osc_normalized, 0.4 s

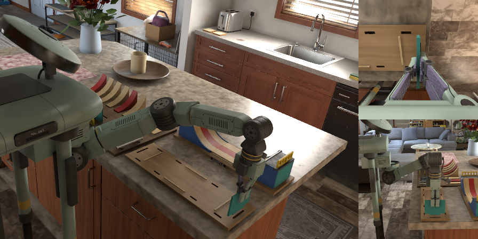R 469 -562 97, 0 1 -100, -11 -99 -1, 5. Base. Camera -447 -928 837, 73 51 -46, 62 -78 10

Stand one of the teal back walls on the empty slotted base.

[-0.004, -0.026, -0.014, 0.000, -0.002, 0.009, 1.00, 0.000, 0.000, 0.000]
